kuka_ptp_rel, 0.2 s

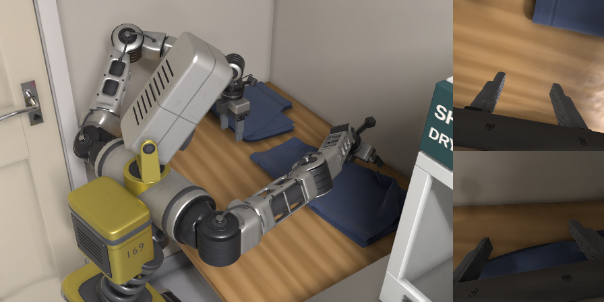R joints 91 4 -118 31 -91 37 38, 761 -126 865, 71 2 -71, 2 -100 0, 110. L joints 130 29 -125 96 -56 76 41, 450 143 972, 0 0 -100, -19 -98 0, 65. Torso joints 321. Base. Camera -517 -805 1900, 57 57 -60, 71 -70 1

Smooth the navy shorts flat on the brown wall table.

R: PTP_REL {A1 3.19, A2 2.23, A3 -0.42, A4 4.83, A5 -0.50, A6 2.28, A7 2.17}
